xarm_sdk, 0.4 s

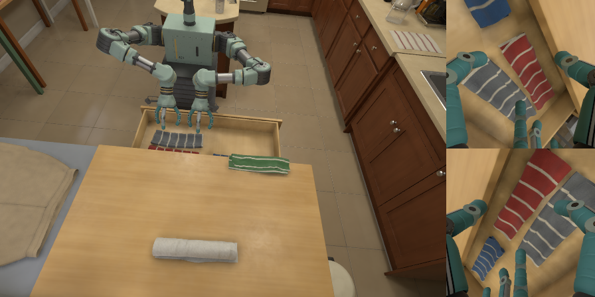R 551 -50 915, 55 1 -84, -84 1 -55, 95, tips 0 -56 147, 48 28 146, -48 28 146. L 552 118 916, 55 0 -84, 84 -1 55, 96, tips 0 56 147, 48 -28 147, -48 -28 147. Base. Camera 1331 229 1848, -58 2 -82, -7 99 7
right.set_servo_cartesian([551.2, -50.1, 914.8, -147.0, 0.5, -90.1])
right.set_gripper_position(569)
right.move_thumb(0.0, -55.7, 146.6)
right.move_index(47.9, 27.6, 146.4)
right.move_middle(-48.2, 28.0, 146.4)
left.set_servo_cartesian([552.3, 118.1, 915.9, 147.0, -0.2, 89.8])
left.set_gripper_position(572)
left.move_thumb(0.0, 56.0, 146.6)
left.move_index(47.9, -27.7, 146.9)
left.move_middle(-48.4, -28.1, 146.6)
base.move(0.0, 0.0, 0.0)

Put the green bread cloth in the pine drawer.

right.set_servo_cartesian([551.3, -49.9, 914.8, -147.0, 0.3, -90.1])
right.set_gripper_position(570)
right.move_thumb(0.0, -55.3, 146.5)
right.move_index(47.9, 27.5, 146.4)
right.move_middle(-47.7, 27.6, 146.4)
left.set_servo_cartesian([552.3, 118.3, 915.8, 147.0, 0.0, 89.8])
left.set_gripper_position(573)
left.move_thumb(0.0, 56.4, 146.6)
left.move_index(47.5, -27.7, 147.0)
left.move_middle(-48.7, -28.2, 146.6)
base.move(0.0, 94.4, 0.0)
